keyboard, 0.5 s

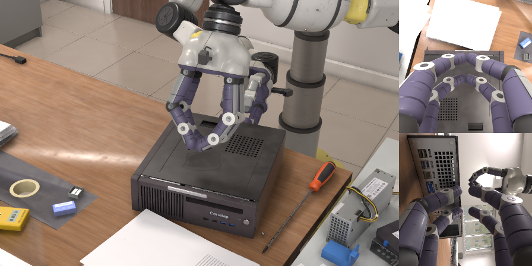R 114 824 1357, -31 -11 -94, 3 -99 10, 14, tips 30 -20 234, 29 20 234, -29 20 234, -29 -19 235. L 20 748 1106, -15 89 -43, -95 -1 32, 0, tips 30 14 231, 29 -8 232, -29 -12 231, -29 10 231. Camera 930, 1 55 84, 100 -2 0

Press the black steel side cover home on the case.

R> a1 r5 L> d17 r4 w26 i1 thumb 0 -22 -10 index 0 30 -17 middle 0 30 -16 ring 0 -30 -17
